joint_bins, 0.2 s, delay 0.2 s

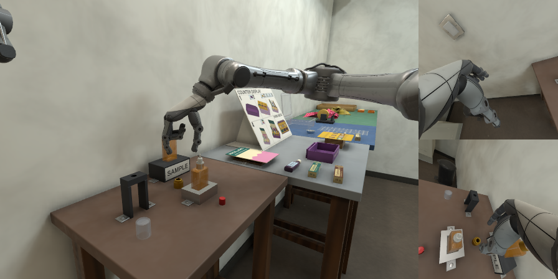R joints 52 84 -44 114 84 -58 17, 637 -372 120, 0 0 -100, 88 48 0, 33, tips 13 16 134, 16 85 135, 7 47 80, -10 44 72. L joints 97 44 -58 99 70 -97 72, 690 53 319, 0 0 -100, -100 0 0, 104, tips 9 10 133, 25 -112 135, 6 -113 135, -11 -113 131. Torso joints 578. Camera 446 204 292, 19 -95 -24, -98 -20 1

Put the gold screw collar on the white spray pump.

128 113 132 101 155 108 57 83 128 128 128 128 128 128 128 128 128 128 128 128 128 128 128 128 128 128 128 255 128 128 128 128 128 128 128 128 128 128 128 128 128
